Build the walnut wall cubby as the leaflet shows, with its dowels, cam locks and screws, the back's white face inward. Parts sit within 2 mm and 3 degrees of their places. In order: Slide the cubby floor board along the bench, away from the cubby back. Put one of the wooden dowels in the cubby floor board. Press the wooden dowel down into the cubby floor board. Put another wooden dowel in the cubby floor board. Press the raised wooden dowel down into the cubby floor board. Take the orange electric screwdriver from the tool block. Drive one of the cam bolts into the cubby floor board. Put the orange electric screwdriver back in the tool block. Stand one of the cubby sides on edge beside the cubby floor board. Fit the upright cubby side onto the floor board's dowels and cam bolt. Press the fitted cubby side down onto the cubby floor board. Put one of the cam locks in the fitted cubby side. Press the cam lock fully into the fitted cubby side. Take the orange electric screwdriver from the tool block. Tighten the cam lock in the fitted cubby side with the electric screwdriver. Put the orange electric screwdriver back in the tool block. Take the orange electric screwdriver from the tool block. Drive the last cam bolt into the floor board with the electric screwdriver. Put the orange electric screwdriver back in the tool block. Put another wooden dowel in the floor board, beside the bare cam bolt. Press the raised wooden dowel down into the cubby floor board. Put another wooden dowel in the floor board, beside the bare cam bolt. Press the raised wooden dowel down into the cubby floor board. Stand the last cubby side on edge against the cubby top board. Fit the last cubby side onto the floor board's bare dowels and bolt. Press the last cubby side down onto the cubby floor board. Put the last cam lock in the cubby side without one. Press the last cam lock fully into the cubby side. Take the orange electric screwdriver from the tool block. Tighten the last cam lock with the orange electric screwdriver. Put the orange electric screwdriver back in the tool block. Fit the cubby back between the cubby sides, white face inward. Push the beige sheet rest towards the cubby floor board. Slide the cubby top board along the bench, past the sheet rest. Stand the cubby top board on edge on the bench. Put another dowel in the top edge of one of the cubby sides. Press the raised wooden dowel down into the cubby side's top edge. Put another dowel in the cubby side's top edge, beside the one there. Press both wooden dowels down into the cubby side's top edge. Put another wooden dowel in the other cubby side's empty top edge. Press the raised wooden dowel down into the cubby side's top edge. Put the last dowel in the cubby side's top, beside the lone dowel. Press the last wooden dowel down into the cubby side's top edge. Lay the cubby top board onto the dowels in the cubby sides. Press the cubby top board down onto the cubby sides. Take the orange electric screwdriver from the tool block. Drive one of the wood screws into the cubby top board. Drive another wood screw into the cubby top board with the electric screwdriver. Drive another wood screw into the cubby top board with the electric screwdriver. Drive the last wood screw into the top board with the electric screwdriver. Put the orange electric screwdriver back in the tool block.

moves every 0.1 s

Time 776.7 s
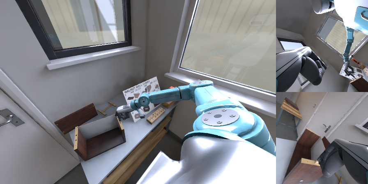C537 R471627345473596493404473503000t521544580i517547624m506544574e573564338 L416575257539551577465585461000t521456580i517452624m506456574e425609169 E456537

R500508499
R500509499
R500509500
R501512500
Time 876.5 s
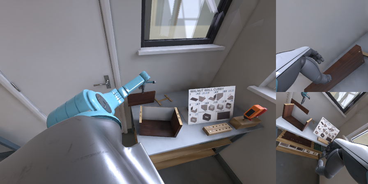C539 R608591226500600500526500597008t518531606i518564608m507544574e591536131 L508632423500600500523500403050t515484624i521421625m504419625e466587343 E560539

Lt500498500i500504500m500505500
L500501500t500497500i500503500m500501500
Lt501480496i500514497m500507498
Lt500498500i500503500m500501500
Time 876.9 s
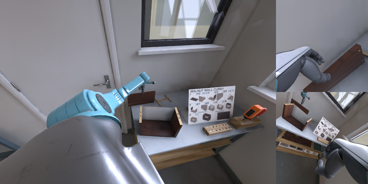C539 R608591226500600500526500597008t518531606i518564608m507544574e591536131 L507633423500600500523500403043t515482624i521425625m504423625e466587342 E560539

Lt499504501i500497501m500501501
Li500493501m500499501
hold
hold
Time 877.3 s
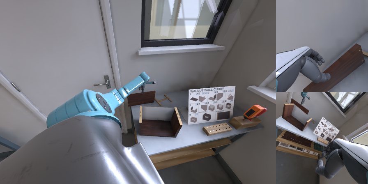C539 R608591226500600500526500597008t518531606i518564608m507544574e591536131 L507633423500600500523500403041t515481625i521425625m504425625e466587342 E560539

L500508499
L500517499500501499500
L501524499
L500526500
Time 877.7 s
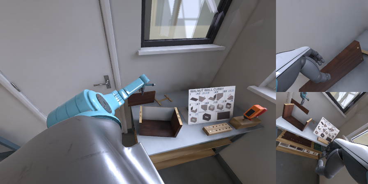C539 R608591226500600500526500597008t518531606i518564608m507544574e591536131 L507637422500600500523500403042t515482625i521425625m504425625e466589341 E560539

L500528500
L500527499
L501523500
L500519500
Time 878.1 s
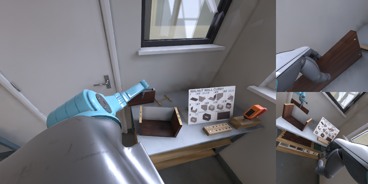C539 R608591226500600500526500597008t518531606i518564608m507544574e591536131 L508650422501600500523499403042t515482625i521425625m504425625e470591340 E560539

L500511500
hold
hold
L500500500
Lt500495499i500502500m500503500
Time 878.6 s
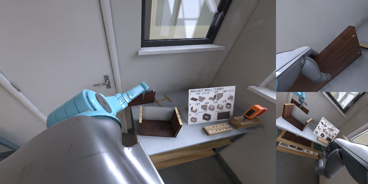C539 R608591226500600500526500597008t518531606i518564608m507544574e591536131 L508653422501600500522500403042t515482625i521425625m504425625e471592339 E560539

Lt500492499i500504500m500505500
Lt500493500i500504500
Li500504500m500505500
Lt500497500i500504500m500505500
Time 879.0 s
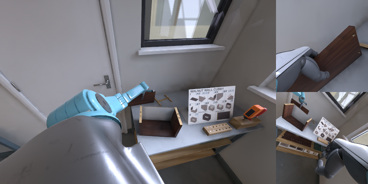C539 R608591226500600500526500597008t518531606i518564608m507544574e591536131 L508653422501600500523500403031t515475624i521429625m504429625e471592339 E560539

Lt500496500i500504500m500505500
Lt500496500i500504500m500505500
Lt500496500i500504500m500505500
Lt500496500i500504500m500505500
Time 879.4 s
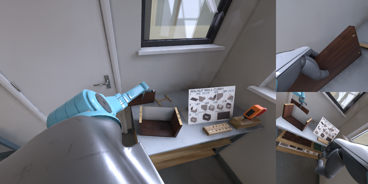C539 R608591226500600500526500597008t518531606i518564608m507544574e591536131 L508653422501600500523500403020t515470624i521434625m504436625e471592339 E560539

Lt500496500i500504500m500505500
Lt500496500i500504500m500505500
Lt500501500i500504500m499500500
Li500504500m500500499
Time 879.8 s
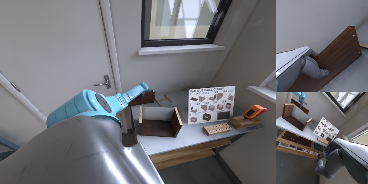C539 R608591226500600500526500597008t518531606i518564608m507544574e591536131 L508653422501600500522500403014t515469625i521439625m504440626e471592339 E560539

Li500505500
Lt501488497i500505498m500504499
Lt503469488i499516493m500510496
Lt506455475i499526486m501515493
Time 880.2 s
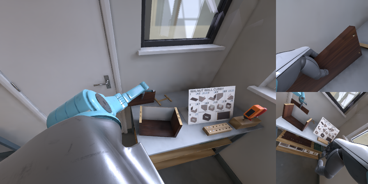C539 R608591226500600500526500597008t518531606i518564608m507544574e591536131 L508653422501600500523500403011t515467624i521441625m504441625e471592339 E560539

Lt507453471i499530483m501518491
Li499531483
Lt507455472
hold
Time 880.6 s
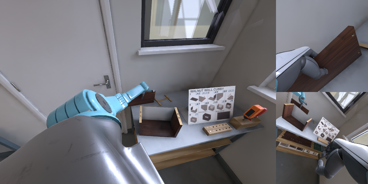C539 R608591226500600500526500597008t518531606i518564608m507544574e591536131 L508653422501600500522500403009t514465624i521441625m501441625e471592339 E560539

Lm504518491
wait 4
L499499500
Lm505519490
hold
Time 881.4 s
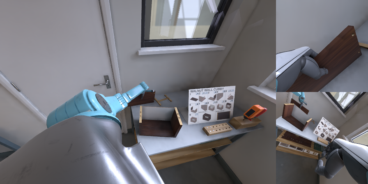C539 R608591226500600500526500597008t518531606i518564608m507544574e591536131 L507653422500600500522500403009t516465624i521441625m504441625e471592339 E560539

hold
hold
Lt498481495i499517492m498517489
Lt499480494m498519488
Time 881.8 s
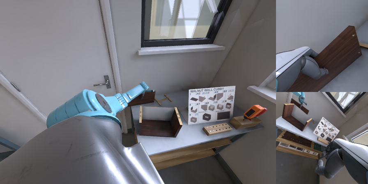C539 R608591226500600500526500597008t518531606i518564608m507544574e591536131 L508653422501600500523500403010t514468625i521443624m502443623e471592339 E560539

hold
L499501500t501474492i499512494m503513492
Lt501474492m500511493
Lt500475493i499511494m499511493
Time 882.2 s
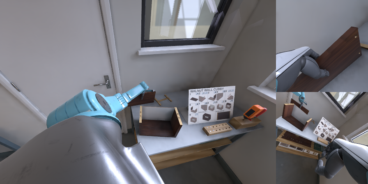C539 R608591226500600500526500597008t518531606i518564608m507544574e591536131 L508652422501600500523500403010t514472626i520447622m506447621e471592339 E560539

hold
hold
hold
L500491500
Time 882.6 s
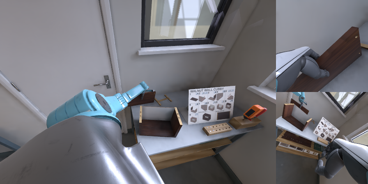C539 R608591226500600500526500597008t518531606i518564608m507544574e591536131 L507652422501600500523499403010t514472626i520448622m508447621e471591339 E560539

L501480500500501501500
L505467499500503504500
L511459496500506507500
L518452495500509510500
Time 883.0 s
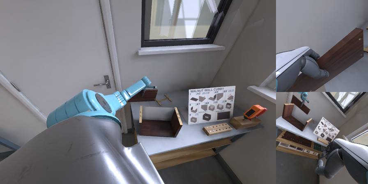C539 R608591226500600500526500597008t518531606i518564608m507544574e591536131 L510639421494600500517501401010t513473626i520448621m508447621e469590341 E560539

L523449494499511512500
L524447493498513513500
L525448492498513514500e518479512
L524448492499513514500e521477512
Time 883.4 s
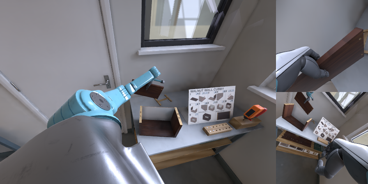C539 R608591226500600500526500597008t518531606i518564608m507544574e591536131 L520618418474597501498500400010t513473626i520448621m508447621e475583346 E560539

L524448492499513514500e524477510
L525448492498513513500e527477508
L525449491498512513500e528476506
L524452491498513514500
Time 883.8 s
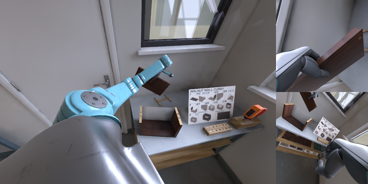C539 R608591226500600500526500597008t518531606i518564608m507544574e591536131 L528599415459591505482497402010t513473626i520448621m508447621e486573349 E560539

L522456490499513514500
L519464488499513514500
L516473487499513514500
L513482487498513514500
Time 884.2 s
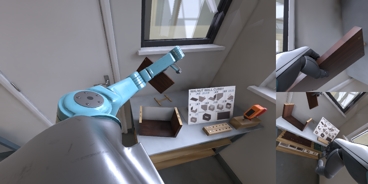C539 R608591226500600500526500597008t518531606i518564608m507544574e591536131 L536582411441579514463489408010t513472626i520448621m508447621e495565350 E560539

L512489486498513514500
L509496484499513514500
L508499483499513514500
L507501483498513514500
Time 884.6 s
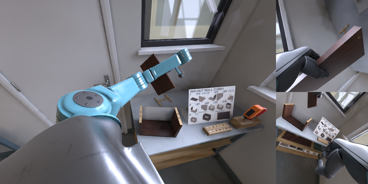C539 R608591226500600500526500597008t518531606i518564608m507544574e591536131 L539580405429566525449478417010t513472626i520448621m508447621e497564349 E560539

R501500501 L507501484498513514500
R507500507 L506501484499513515500
R514502515501499500500 L507500484499513514500
R518506528503498499500 L507501484499513514500
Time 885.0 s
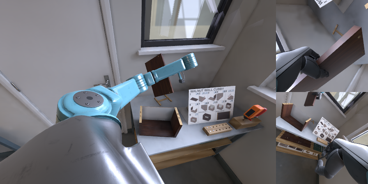C539 R611592229500600500525500597008t518531606i518564608m507544574e594535135 L542580399424553537441466427010t513472626i520448621m508447621e498566348 E560539

R518511539504497498500 L506501484499513514500
R512516546506495497500 L505501483498512514500
R506520549508494496500 L505501483498512514500
R503521550509493496500e517509540 L506501483499513514500e499491504
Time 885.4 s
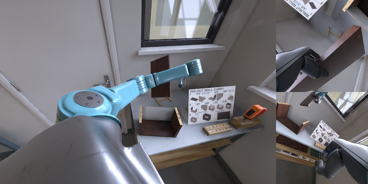C539 R617599250503600509517490598008t518531606i518564608m507544574e602537150 L545581392423537552436451441010t513472626i520448621m508447621e499567348 E560539

R503521550509493496500e514510542 L506500484499513515500e497480508
R504521550509493496500 L505500485499513514500e497476508
R504521550509494496500 L504501484498512514500e499481505
R504520551509494496500 L504501483498512514500e500482504
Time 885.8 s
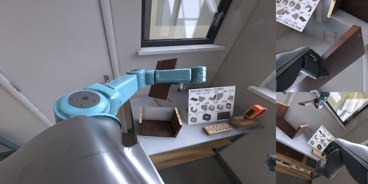C539 R618608272507597522507478597008t518531606i518564608m507544574e607542168 L547581386428522566438436454010t513472626i520448621m508447621e498559350 E560539

R503521551509493496500 L504500484498513514500e502485503
R504521550509493496500 L505500485499513514500e503487501
R504521550508494496500 L504501484499513514500e504489500
R505520551509494496500 L503503482499513514500e504490500
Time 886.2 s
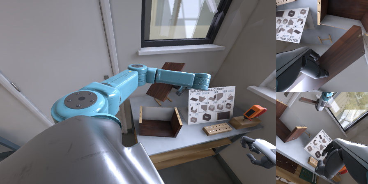C539 R619616294508594533496467594008t518531606i518564608m507544574e606552187 L549581379440510579445424467010t513472626i520448621m508447621e498554351 E560539

R503522550509493496500 L501505482498513514500e501492501
R497524547509493496500 L498509482498512514500e500494501
R488526544510493495500 L495512481499512514500e499495501
R474527537511492495500 L491516480499513514500e498497501
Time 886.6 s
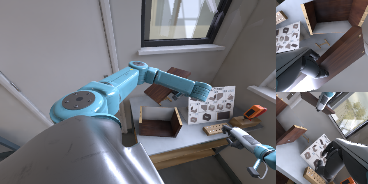C539 R616626314508588546484455588008t518531606i518564608m507544574e595574204 L549585372455501589456413478010t513472626i520448621m508447621e499551351 E560539

R464527528510492495500 L489520478499513514500e498499501
R458525518509493496500 L488522478499513514500e499503500
R457521512508494496500 L488522478499512514500e501504499
R465516507507496497500 L487523478499512514500e502503499
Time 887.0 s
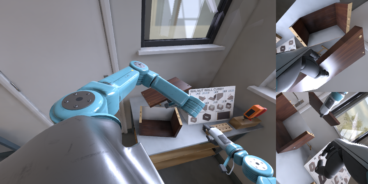C539 R599635321508581558473446580008t518531606i518564608m507544574e583588210 L544595363473495596472405487010t513472626i520448621m508446621e498552352 E560539

R476510505505497498500 L487523478499513514500e503505498
R488505502 L487523478499513514500e503506498
L487523478499512514500e505507497
R500500499 L487523479499512514500e506508496
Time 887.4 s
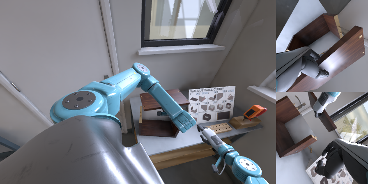C539 R594637322508579560471444578008t518531606i518564608m507544574e579592211 L540605354493493600490401492010t513472626i520448621m508446621e500554351 E560539

L488522481499511513500e506509496
L492523486499508509500
L495523492499505505500
L498518497
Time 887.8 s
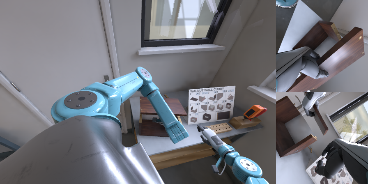C539 R595637322508579560471444578008t518531606i518564608m507544574e579592210 L537614349505494600501400494010t511472626i520448622m508446621e502559349 E560539

L499511500500500501500
L500504500
hold
hold
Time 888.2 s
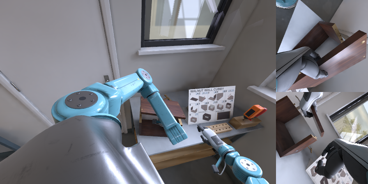C539 R595637322508579560471444578008t518531606i518564608m507544574e579592210 L537617349505495600501400494009t510471626i520448621m508446621e502560348 E560539

hold
hold
L499502499501501497500
L499506499502502495500
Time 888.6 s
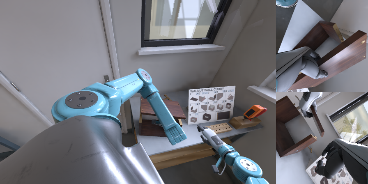C539 R595637322508579560471444578008t518531606i518564608m507544574e579592210 L537617349505494600499400494009t510471626i520448621m508446621e502560348 E560539

L498509499503502493500
L499509499503502492500
L499509498502502492500
L498509498502502493500
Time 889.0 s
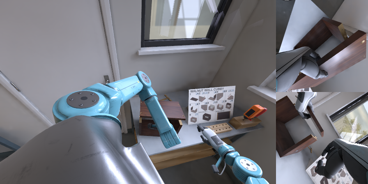C539 R595637322508579560471444578008t518531606i518564608m507544574e579592210 L536621348507490599488401491009t510471626i520448621m508446621e501564348 E560539

L498510499502502495500
L499510500501502497500
L500510500501501498500
L500510500
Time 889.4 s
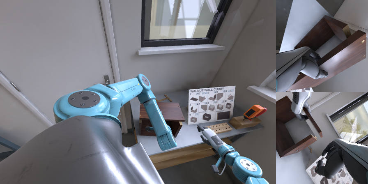C539 R595637322508579560471444578008t518531606i518564608m507544574e579592210 L536626348509488599483402489009t510471626i520448621m508446621e501567347 E560539

L500509499
L500508500
hold
hold
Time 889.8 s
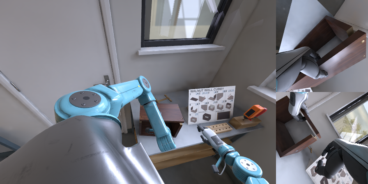C539 R595637322508579560471444578008t518531606i518564608m507544574e579592210 L536629348508488599483402489009t510471626i520448621m508446621e501569346 E560539

hold
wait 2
L500501500
L500503499
L499503499500500501500
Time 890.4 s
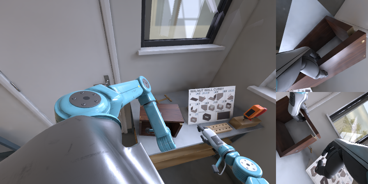C539 R595637322508579560471444578008t518531606i518564608m507544574e579592210 L536629348508488599483402489009t510471626i520448621m508446621e501569346 E560539

L499502499
L500501500
hold
hold
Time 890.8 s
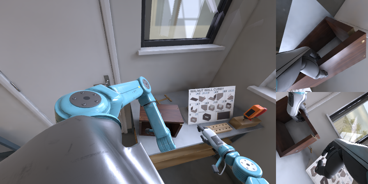C539 R595637322508579560471444578008t518531606i518564608m507544574e579592210 L536630348509488599484402490009t510471626i520448621m508446621e502570345 E560539

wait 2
L500500500
L500501500500501500500
L500502500
L500502501
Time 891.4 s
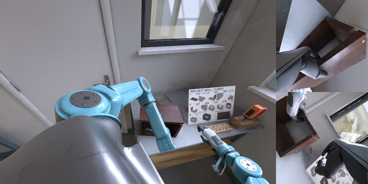C539 R595637322508579560471444578008t518531606i518564608m507544574e579592210 L536631348510489599484402490009t510471626i520448621m508446621e501570345 E560539

L500502500
L500502500
L500503500
L500504500
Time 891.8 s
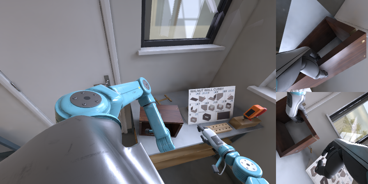C539 R595637322508579560471444578008t518531606i518564608m507544574e579592211 L536632348509488599484402490009t510472626i520449621m508446621e502570345 E560539

L500506500
L500507500
L500507500
hold
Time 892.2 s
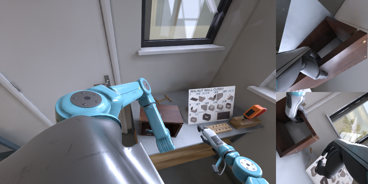C539 R595637322508579560471444578008t518531606i518564608m507544574e579592211 L537633348509488599483402489010t510474626i520451620m507448620e502571345 E560539

L500505500t504474493i500508495m497510493
Lt504475494i500510494m497511492
L500505500500500500500t503477495i500511493m497512491
Lt503477496m497512491
Lt503478496i499511493m497512490
Lt503478496i502511493
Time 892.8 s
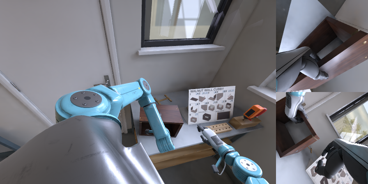C539 R595637322508579560471444578008t518531606i518564608m507544574e579592211 L536633348509488599483402490010t509476626i518453619m507450618e502571345 E560539

Lt503483497i501509494m498509493
L499502500t501494499i499503498m500503498
L499500500t499500500i500499501m500499501
L499499500501500500500t501500500i500497501m500498501
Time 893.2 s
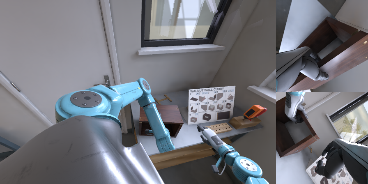C539 R595637322508579560471444578008t518531606i518564608m507544574e579592210 L536633348509489599483402491012t509478626i519453619m507449618e501571345 E560539

Lt500501500i499497501m500498501
Lt501502500i499497500m500498500
Lt502504499i499491502m501494502
Lt505507498i500481504m501484504
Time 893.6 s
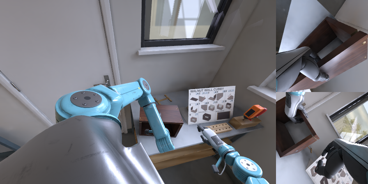C539 R595637322508579560471444578008t518531606i518564608m507544574e579592210 L536633348509488599483402490021t510481626i518447620m507443620e501571345 E560539

Lt505505498i500478505m500482505
Lt504501499i501482504
Lt502497500i501491502m499495502
R500499500 L500500498m499499501
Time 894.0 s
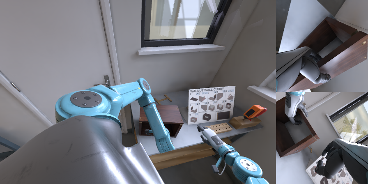C539 R595637322508579560471444578008t518531606i518564608m507544574e579592210 L536633348509488599483402490041t514483625i520427625m506426625e501571345 E560539

R503492495 L499499490i501499501
R507483488 L498499480i501499500m498500500e510505492
R512472480 L498499471t500499500e514509488
R515463474 L499499466e528502482
